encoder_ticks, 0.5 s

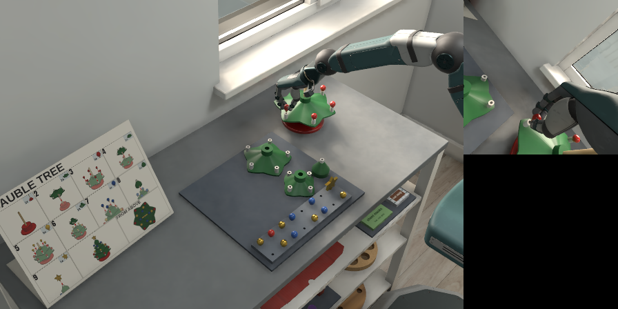R joints -7 32 90 20 -2, 703 93 114, 2 -2 -100, 99 15 2, 8, tips 14 35 124, 23 58 126, 5 59 125. Torso joints 585. Camera -146 1190 1195, 52 -52 -68, -71 -71 0
1969,2413,3070,2276,2023,8,14,35,124,23,58,126,5,59,125,585

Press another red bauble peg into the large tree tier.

1969,2425,3074,2261,2023,0,18,54,117,21,46,121,6,51,121,585
